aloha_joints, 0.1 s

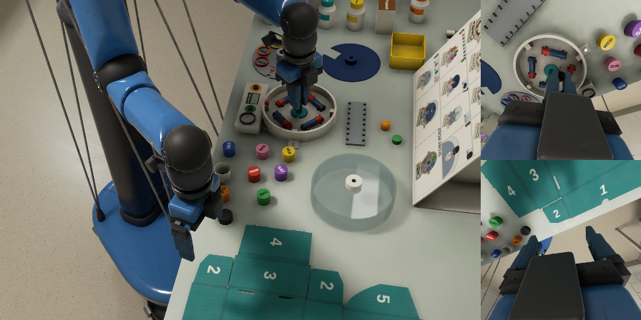R joints 34 8 102 0 -110 -34, 411 -442 144, 0 0 -100, 0 -100 0, 94. L joints -32 6 94 0 -99 4, 411 9 81, 0 0 -100, -47 -88 0, 12. Torso joints 833. Base. Camera 830 -1006 1113, -33 58 -75, 89 45 -5
[-0.559, 0.097, 1.634, -0.003, -1.734, 0.066, 0.12, 0.599, 0.148, 1.772, 0.000, -1.919, -0.598, 1.00, 0.833, 0.000, 0.000, 0.000]

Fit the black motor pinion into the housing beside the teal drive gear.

[-0.560, 0.094, 1.579, -0.003, -1.675, 0.052, 0.02, 0.600, 0.147, 1.773, 0.001, -1.919, -0.599, 1.00, 0.833, 0.000, 0.000, 0.000]
